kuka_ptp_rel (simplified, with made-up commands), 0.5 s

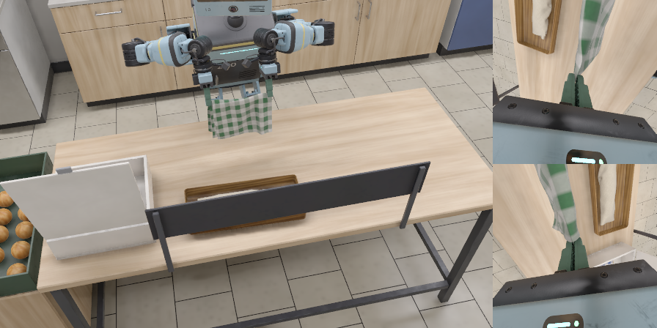R joints 149 38 -91 94 99 -95 -32, 556 -193 306, 31 1 -95, 95 -3 31, 3. L joints 144 15 -84 80 95 -98 -25, 562 42 305, 31 -1 -95, -95 2 -31, 3. Torso joints 363. Base. Camera 1952 -318 1386, -69 13 -71, 22 98 -3

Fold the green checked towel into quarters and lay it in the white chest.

R: PTP_REL {A1 0.03, A2 -0.10, A3 0.00, A4 0.00, A5 0.01, A6 -0.03, A7 0.09}
R: GRIP(5.5)
L: PTP_REL {A1 0.00, A2 0.14, A3 0.03, A4 0.15, A5 0.01, A6 0.01, A7 0.02}
L: GRIP(0.0)
SET_base({forward 8.1, left -24.3, turn_left -0.15})
